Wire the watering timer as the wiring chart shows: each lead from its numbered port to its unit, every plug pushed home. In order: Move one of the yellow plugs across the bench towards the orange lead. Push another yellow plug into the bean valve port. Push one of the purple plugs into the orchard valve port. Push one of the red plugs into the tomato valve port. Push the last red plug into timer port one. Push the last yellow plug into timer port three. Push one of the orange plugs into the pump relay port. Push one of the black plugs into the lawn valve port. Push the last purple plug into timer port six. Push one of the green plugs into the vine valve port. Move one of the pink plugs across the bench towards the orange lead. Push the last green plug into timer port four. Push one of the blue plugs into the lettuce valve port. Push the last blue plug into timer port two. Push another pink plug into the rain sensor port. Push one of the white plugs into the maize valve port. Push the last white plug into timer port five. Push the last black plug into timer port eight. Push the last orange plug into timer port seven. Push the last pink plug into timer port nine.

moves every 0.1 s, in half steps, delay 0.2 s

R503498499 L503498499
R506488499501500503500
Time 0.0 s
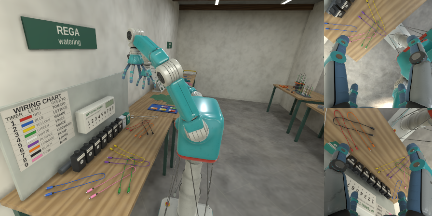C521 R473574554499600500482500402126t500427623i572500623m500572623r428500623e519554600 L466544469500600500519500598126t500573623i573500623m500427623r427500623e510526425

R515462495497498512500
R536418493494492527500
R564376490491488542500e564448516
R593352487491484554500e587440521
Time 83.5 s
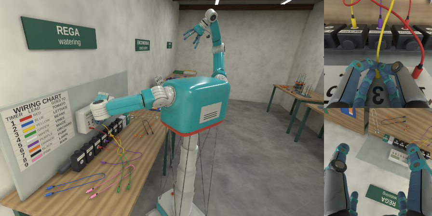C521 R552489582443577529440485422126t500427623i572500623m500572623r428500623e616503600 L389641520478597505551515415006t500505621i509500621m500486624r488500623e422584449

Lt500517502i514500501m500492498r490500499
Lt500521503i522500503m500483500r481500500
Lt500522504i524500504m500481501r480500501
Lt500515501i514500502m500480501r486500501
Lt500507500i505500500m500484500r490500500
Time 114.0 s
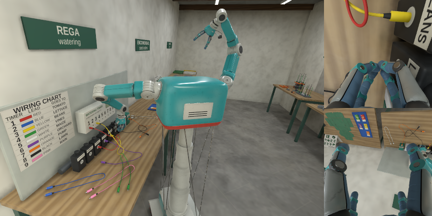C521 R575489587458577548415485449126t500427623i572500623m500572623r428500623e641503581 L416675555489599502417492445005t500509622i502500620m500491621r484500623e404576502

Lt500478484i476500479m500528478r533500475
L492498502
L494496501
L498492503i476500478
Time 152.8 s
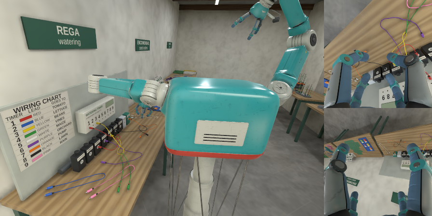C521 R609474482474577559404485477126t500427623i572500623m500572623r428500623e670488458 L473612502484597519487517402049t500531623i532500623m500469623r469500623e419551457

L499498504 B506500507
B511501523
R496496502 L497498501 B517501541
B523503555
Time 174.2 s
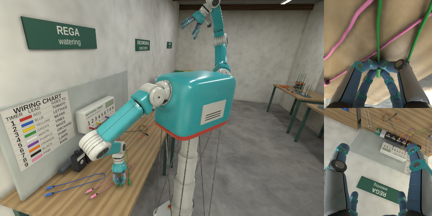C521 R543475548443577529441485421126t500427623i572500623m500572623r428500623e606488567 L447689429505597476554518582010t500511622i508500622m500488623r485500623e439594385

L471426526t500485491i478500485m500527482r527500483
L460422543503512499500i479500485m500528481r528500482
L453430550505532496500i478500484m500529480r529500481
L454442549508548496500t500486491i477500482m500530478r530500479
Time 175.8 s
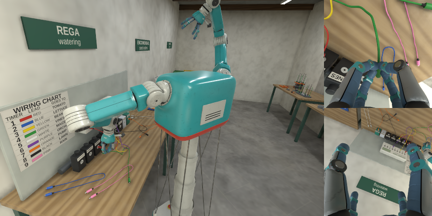C521 R542475548443577529441485421126t500427623i572500623m500572623r428500623e606488567 L420655459483599499583513446007t500508620i507500621m500488624r485500624e421570395

L463522538497564512500
L455548540496550509500
L449572538498530506500
L448578533501512503500
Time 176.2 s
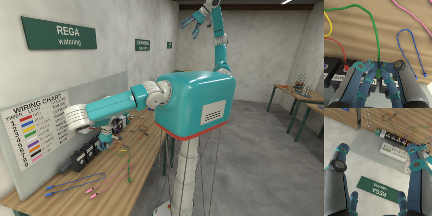C521 R543474548443577529441485421126t500427623i572500623m500572623r428500623e606488567 L412660466477597504556516419007t500508620i507500621m500488624r485500624e420574401

L450566525e503540543
L455546518
L461526512
L474512507
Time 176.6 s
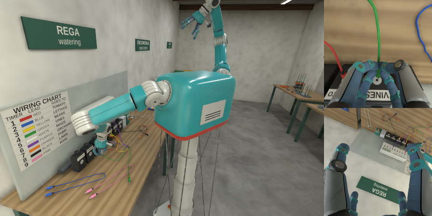C521 R542475548443577529441485421126t500427623i572500623m500572623r428500623e606488567 L401675472477597505551517416007t500508620i507500621m500488624r485500624e420583410

L489502502
hold
hold
hold
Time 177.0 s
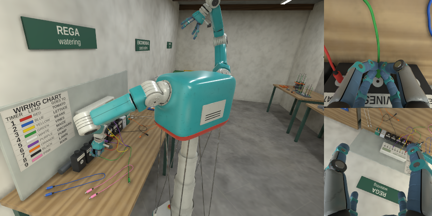C521 R542475548443577529441485421126t500427623i572500623m500572623r428500623e606488567 L397677473477597505551517416007t500508620i507500621m500488624r485500624e421585412

hold
hold
L494492501499502494500
L489488502497504491500
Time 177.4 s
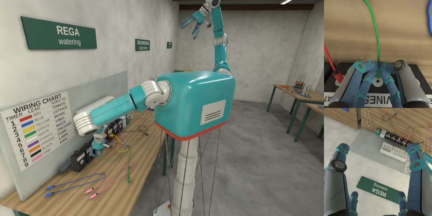C521 R542475548443577529441485421126t500427623i572500623m500572623r428500623e606488567 L398677473477597505551517416007t500508620i507500621m500488624r485500624e421585412

L486490503498504492500
L488496504
L488496504500500500500
L488496504
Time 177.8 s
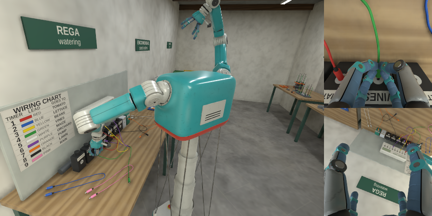C521 R542475548443577529441485421126t500427623i572500623m500572623r428500623e606488567 L395676473482598504550513415007t500508620i507500621m500488624r485500624e420584413

L486496503
L483496503
L481496504
L478496505
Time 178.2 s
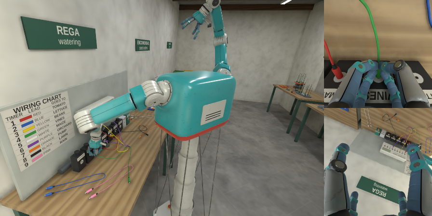C521 R543474548443577529441485421126t500427623i572500623m500572623r428500623e606488567 L393676474482598504551513415006t500508620i506500621m500488623r485500624e420584415

hold
L486496503
L492496502
L498496499
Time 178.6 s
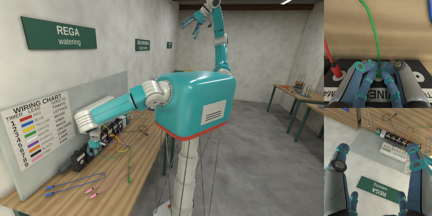C521 R543474548443577529441485421126t500427623i572500623m500572623r428500623e606488567 L393676474482598504551513415006t500508620i506500621m500488623r485500624e420584415

L501496498
L504496498
hold
hold
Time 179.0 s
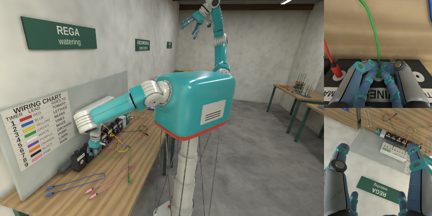C521 R542475548443577529441485421126t500427623i572500623m500572623r428500623e606488567 L393676474481598504550513415006t500508620i506500621m500488623r485500624e420584414

hold
Lt500486490i475500480m500531476r532500477
L503496499t500499497i491500492m500515489r516500489
Lt500516502i514500500m500491498r494500498
Lt500522503i524500502m500481499r484500499
Lt500524504i527500503m500479500r482500500
Lt500512502i518500502m500479501r482500501
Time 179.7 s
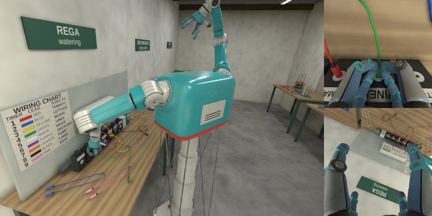C521 R542475548443577529441485421126t500427623i572500623m500572623r428500623e606488567 L393676474482598504551513415016t500515620i511500620m500486621r484500622e420584414

Li507500500m500484500r486500500
Lt500499500i501500500m500488500r489500500
L488492500t500499500
L488490500m500492501
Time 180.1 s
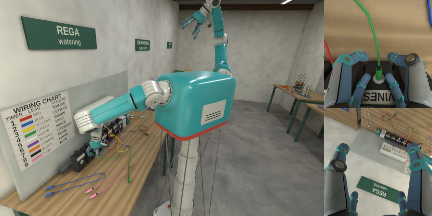C521 R543475548443577529441485421126t500427623i572500623m500572623r428500623e606488567 L395677474482598504550513415051t500532623i532500623m500467622r467500623e420584414

L491480499r495500500
L496460499m500494502r496500500
L501436496m500495502r497500501
L504412491m500497501r499500501
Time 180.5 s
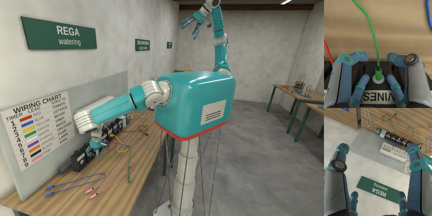C521 R543475548443577529441485421126t500427623i572500623m500572623r428500623e606488567 L395675473482598504550513414053t500531623i532500623m500465622r465500623e419582413

L513394480m500500501r501500501
L523380465m500505500r505500500
L535394444500498500500m500506499r505500500
L550432420500492500500m500506499r504500500
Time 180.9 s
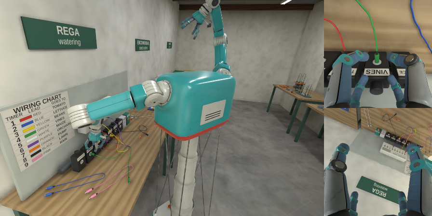C521 R542475548443577529441485421126t500427623i572500623m500572623r428500623e606488567 L398653469481598504550514415055t500531623i532500623m500463624r464500624e417568404

L559480407499480497500r503500500e518434443
L553526408499468497500
L540554416498458499500
L526566424498450499500
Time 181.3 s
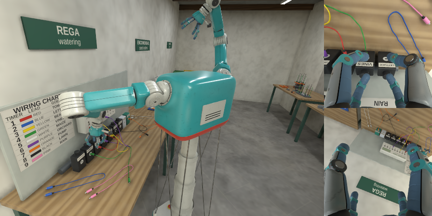C521 R543475548443577529441485421126t500427623i572500623m500572623r428500623e606488567 L407645454481598503559513420050t500531623i532500623m500468623r468500623e420554391

L510568430498446499500
L496568433497442501500
L490564431498442503500
L489558433497444505500
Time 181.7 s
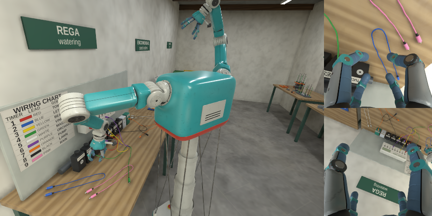C521 R542475548443577529441485421126t500427623i572500623m500572623r428500623e606488567 L412660438482598495584512447049t500531623i532500623m500469623r469500623e423560387

L493548433497450505500
L500538438498458506500
L505532448499470504500
L505530463501484503500
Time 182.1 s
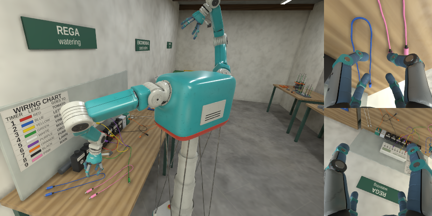C521 R542475548443577529441485421126t500427623i572500623m500572623r428500623e606488567 L410673422482597485598516487049t500531623i532500623m500469623r469500623e426566384

L505524477
L504510491
hold
L500496500
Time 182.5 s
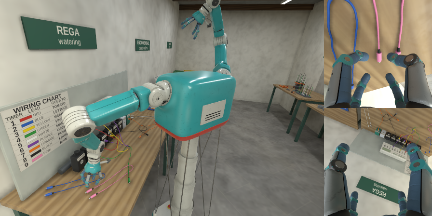C521 R542475548443577529441485421126t500427623i572500623m500572623r428500623e606488567 L411679416482597484598517494049t500531623i532500623m500469623r469500623e428569382

hold
L500506500500498500500t500495500i495500500m500505500r506500500
L500524500500496500500
L500538500498496499500t500495500m500505500r506500500
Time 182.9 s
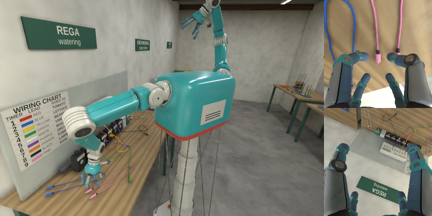C521 R543475548443577529441485421126t500427623i572500623m500572623r428500623e606488567 L411680416482597484598517495045t500529623i530500623m500471623r471500624e428570382

L500538500500496500500t500495500i495500500m500505500r506500500
L502530501t500495500i496500500m500505500r506500500
L503520499t500495500i495500500m500505500r506500500
L501510498t500495500i495500500m500505500r506500500
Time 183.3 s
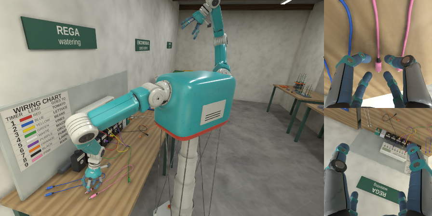C521 R542475548443577529441485421126t500427623i572500623m500572623r428500623e606488567 L411687416483597483599517497034t500523623i525500623m500476623r477500624e429577384

L501504498t500495500i495500500m500505500r506500500
L501504498t500495500i495500500m500505500r506500499
L498504499t500496500i496500500m500505500r506500499
L499504497t500496501i496500501m500505500r506500500
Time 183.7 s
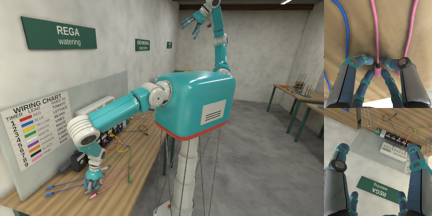C521 R543475548443577529441485421126t500427623i572500623m500572623r428500623e606488567 L411689416483597483599517497022t500517623i519500623m500481623r484500624e430579384

L499504497t500497501i496500501m500506500r505500500
Lt500496501i496500501m500501500r499500500
Lt500496500i496500500m500500499r499500499
Lt500495500i495500500
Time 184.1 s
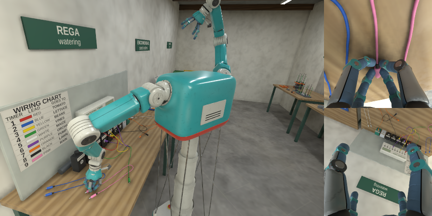C521 R543475548443577529441485421126t500427623i572500623m500572623r428500623e606488567 L411689417483597484598517497013t500510623i514500623m500484624r486500624e430579385

Lt500494496i491500495m500513494r513500494
Lt500494496i490500495m500515494r515500494
L499504494497500501500t500493495i488500493m500516493r515500493
Lt500492495i488500493m500516492r516500492
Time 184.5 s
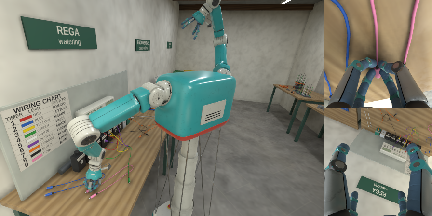C521 R543475548443577529441485421126t500427623i572500623m500572623r428500623e606488567 L411689417483597483598517497010t500509622i512500623m500485623r487500623e430579385

Lt500491495i486500492m500518491r517500491
L501502496
Lt500490494i484500491m500520489r519500489
Lt500489493i483500490m500521488r520500488
L501494498t500488493i482500489m500522487r522500487
L505474503i481500489m500524487r523500487
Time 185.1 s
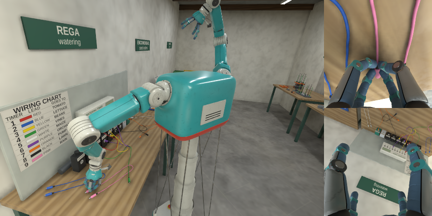C521 R543475548443577529441485421126t500427623i572500623m500572623r428500623e606488567 L411689417482597483598517497010t500508622i511500622m500485623r488500623e430580385

L514454519t500487492i480500487m500525485r524500485
L532442542t500486492i479500487r525500484
L548444565501504498500t500486491i478500486m500527483r526500483
L560452580501516496500i478500485r526500482
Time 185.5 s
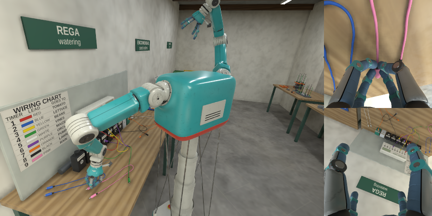C521 R542474548443577529441485421126t500427623i572500623m500572623r428500623e606488567 L415682421482597483598517497009t500507622i510500622m500485624r488500624e429575384

L564462588500528493500
L564470585501542491500
L559476577502552489500
L554482571502558489500e487518542
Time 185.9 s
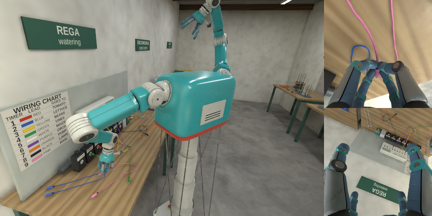C521 R542475548443577529441485421126t500427623i572500623m500572623r428500623e606488567 L429673441484598488595512473008t500507622i510500622m500485624r488500624e427579389

L550486569502562489500
L550488566502564489500
L548492562504564491500
L546494561504564493500
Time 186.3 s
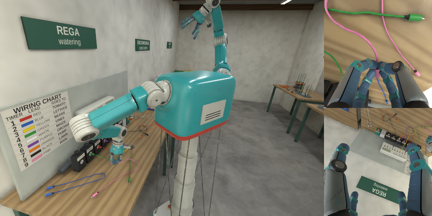C521 R542475548443577529441485421126t500427623i572500623m500572623r428500623e606488567 L439671455487599494578506437008t500507622i510500622m500485624r488500624e424583399

L546496561505566496500
L547500560507568497500
L545502558507568497500
L544504560508566498500
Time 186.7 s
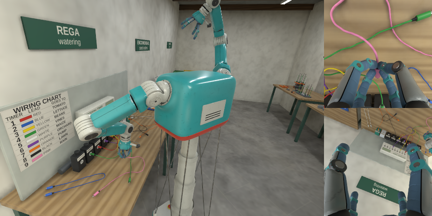C521 R543475548443577529441485421126t500427623i572500623m500572623r428500623e606488567 L450672470491600504533507406008t500507622i510500622m500485624r488500624e423588409

L546506561509566501500e499516559
L547508560508566503500e500516565
L548510562509564504500e505518565
L551512565509562504500
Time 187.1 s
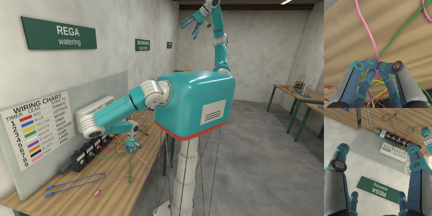C521 R542475548443577529441485421126t500427623i572500623m500572623r428500623e606488567 L458674482495599512490512401008t500507622i510500622m500485624r488500624e423592421

L553514568508558505500
L555516572510556507500
L559518577510550507500
L560522580507538507500
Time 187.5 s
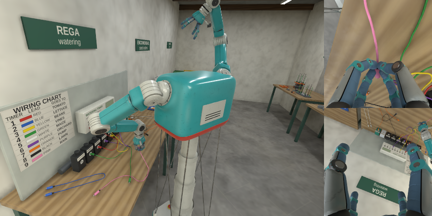C521 R542474548443577529440485421126t500427623i572500623m500572623r428500623e606488567 L471678499499598522444517419008t500507621i509500621m500485624r488500624e427597437

L558524576504526505500
L552528567503514502500
L539532550i480500486
L525534528500500500500t500485490i478500485m500529481r528500481
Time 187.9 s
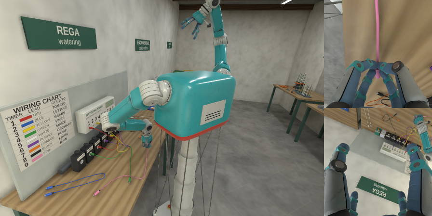C521 R543475548443577529440485421126t500427623i572500623m500572623r428500623e606488567 L481684514500597524431517430008t500507621i509500621m500485624r488500624e436603453

L513526513t500486491i479500486m500528482r527500482
L505512503i480500486m500527482
hold
hold
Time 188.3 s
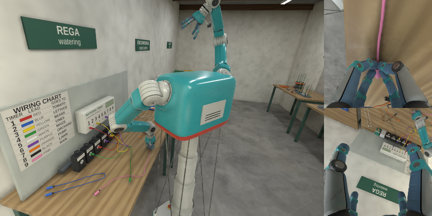C521 R542475548443577529441485421126t500427623i572500623m500572623r428500623e606488567 L485690518500597524431517430008t500507621i509500621m500486624r488500624e442606457

hold
L500494500t500488492i482500488m500525484r524500484
Lt500499497i493500495m500513492r512500492
L500492500t500511501i508500501m500498498r496500498
L501488498t500516501i515500502m500491499r489500499
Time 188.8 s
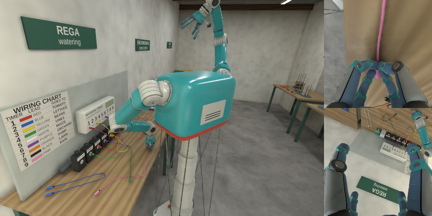C521 R542475548443577529441485421126t500427623i572500623m500572623r428500623e606488567 L485690518500597524431517430009t500507621i509500621m500485624r487500624e442606457

L499474494t500517503i517500503m500489500r488500500e486486500
L495458485t500509502i511500502m500491501e476478494
L488448463498496499500t500503501i504500501m500496501r496500501e463478473
L481446442498488496500e457480453
